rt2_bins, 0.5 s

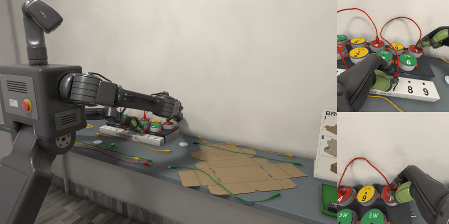R 727 -138 904, 20 68 -71, 97 -26 2, 1, tips 15 35 124, 16 58 126, 7 45 63, -10 43 56, -22 42 51. L 581 -43 860, 31 -62 -72, -92 -39 -6, 1, tips 16 -36 124, 16 -58 126, 7 -45 64, -10 -43 57, -22 -42 51. Base. Camera -524 -866 1339, 83 49 -26, 51 -86 0

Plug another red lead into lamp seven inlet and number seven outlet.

0 128 128 126 128 128 128 255 129 132 126 129 125 126 128 128 128 128 128 128 128 128 128 128 128 126 128 128 128 254 128 124 126 129 132 126 128 128 127 128 128 127 128 128 128 128 128 128
